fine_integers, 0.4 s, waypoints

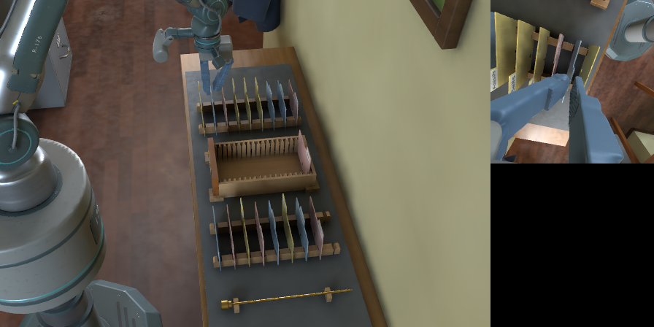R 513 224 126, -1 0 -100, -99 13 1, 8. Base. Camera 305 -898 1041, 18 66 -73, 97 -26 1
51300,22358,12599,20656,-23572,-53,800,0,0,0

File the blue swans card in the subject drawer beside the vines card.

51685,22271,9408,20720,-23441,-161,900,2,2,-1
